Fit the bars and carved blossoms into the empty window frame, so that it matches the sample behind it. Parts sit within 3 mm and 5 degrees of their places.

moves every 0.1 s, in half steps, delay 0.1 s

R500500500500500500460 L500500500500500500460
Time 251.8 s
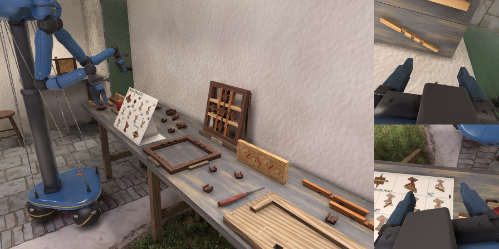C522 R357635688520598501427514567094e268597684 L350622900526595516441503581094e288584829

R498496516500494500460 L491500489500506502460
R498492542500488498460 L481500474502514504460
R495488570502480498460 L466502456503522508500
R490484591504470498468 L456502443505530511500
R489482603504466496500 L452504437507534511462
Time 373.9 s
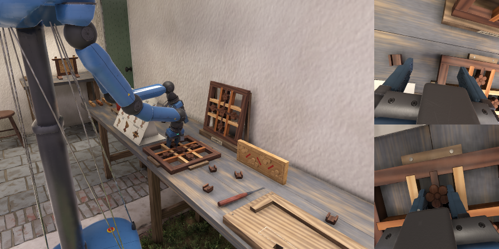C522 R473679617479593531583500556042e435593546 L489654656533594512555491417094e394602623

hold
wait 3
R500500500500500500510
R500500500500500500505
hold
hold
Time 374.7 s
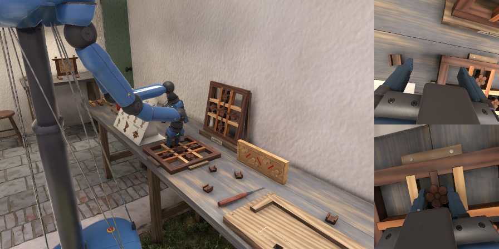C522 R473679617479593531583500556042e435593546 L489654656533594512555491417094e394602623

hold
hold
hold
hold
R498498500
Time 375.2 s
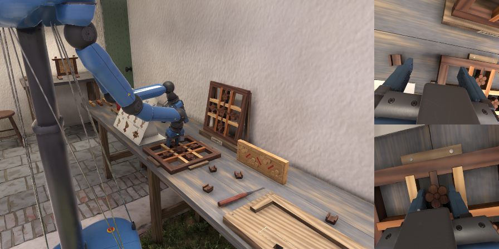C522 R473680617479593531583500556047e435593547 L489654656533594512555491417094e394602623

R500482500 L500482500
R500458500 L502454502
R504440482498500496500 L510444519501494506500
R511430455495500487540 L522452542502488516500
R518442427494502479540 L530484563504486521500
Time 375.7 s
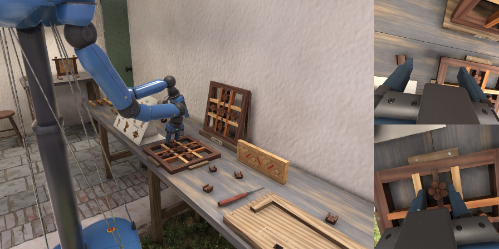C522 R474669615481593530583498556047e432596543 L490645659529595513558493419094e396601624

R526470406493502475540 L530524580504486519500
R529492392491502473540 L518524592505492511500
R530500388489502471533 L505492601508502501500
R526500388491504471500 L494470600509510491500
R526500388491504475500 L484466595508514483500
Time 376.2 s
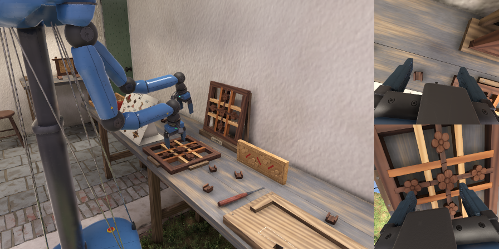C522 R481663588506597523582482555094e417604525 L496645683519596520563503422094e412592635

R526500388490504479500 L484494577506514483500
R526500388490504481500 L488538553503510488500
R526502388490504483500 L495560528503504494500
R528502388490506485500 L499556512
R526502388489504489500 L502536502
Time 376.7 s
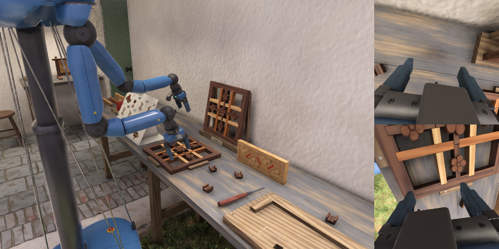C522 R488663558524596515579472554094e404606513 L492650698531593521556500417094e408592642

R524502386489504493500
R524500388488504495500 L498500498
R522502388488504495500
R519502399490502497500
R517500417492502499500
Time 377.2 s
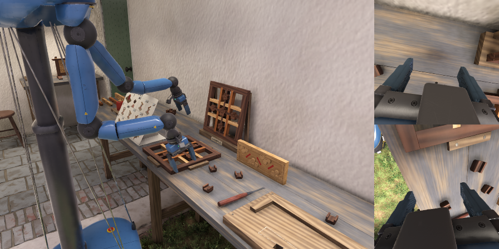C522 R494663528530595505580472553094e398606511 L492653699531593521556500417094e408592642

R512500447494502499500
R504502478
R500500496
hold
hold
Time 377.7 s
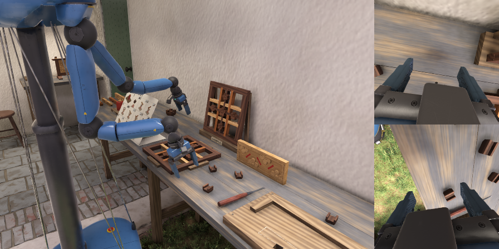C522 R496663518530595502580473554094e398606512 L492654698531593521556500417094e408592642

hold
hold
L502500500
hold
hold
hold
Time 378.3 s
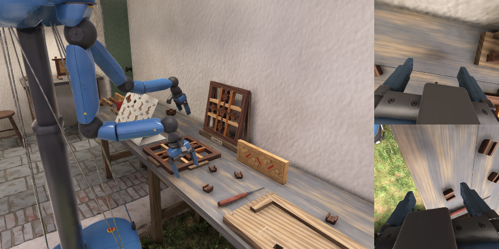C522 R496663518531595502580473554094e398606512 L493654699531593521556500417094e408592642

hold
hold
hold
hold
hold
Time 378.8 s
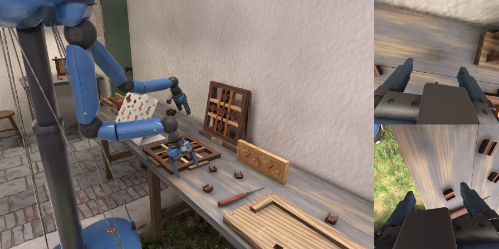C522 R496663518531595502580473554094e398606512 L493654699531593521556500417094e408592642

hold
hold
hold
hold
hold
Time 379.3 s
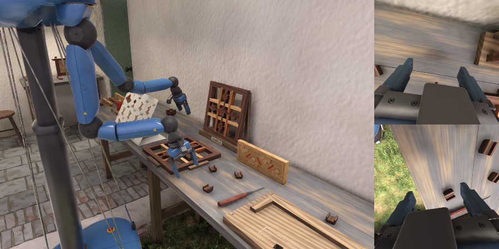C522 R496663518531595502580473554094e398606512 L493654699531593521556500417094e408592642

done
